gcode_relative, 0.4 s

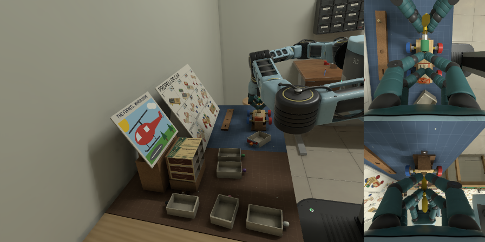R 413 -135 88, -2 74 -67, -100 -3 0, 3, tips 19 -10 131, 19 9 131, -19 10 131, -19 -10 131. L 413 -47 99, 0 -42 -91, -100 0 0, 0, tips 18 6 130, 19 -7 130, -19 -5 130, -19 8 131. Base. Camera 407 847 450, 35 -84 -41, -94 -32 -14

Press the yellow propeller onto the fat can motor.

T1 G91 G1 X0.2 Y6.0 Z0.3 A0.0 B0.0 C0.0 S2.3
